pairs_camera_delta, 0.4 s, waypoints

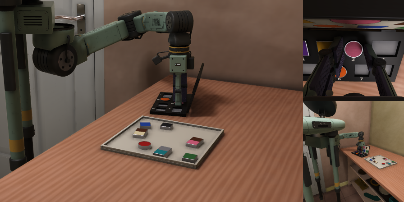R 90 -9 1442, 2 96 29, -16 29 -94, 36. Base. Camera 1276, 2 -95 -30

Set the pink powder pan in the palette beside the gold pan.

position x=-3 y=-19 z=-18 rotation rx=+0.0 ry=-1.2 rz=-1.1 grip=+1 | base forward=+0 left=+0 turn_left=+0.0
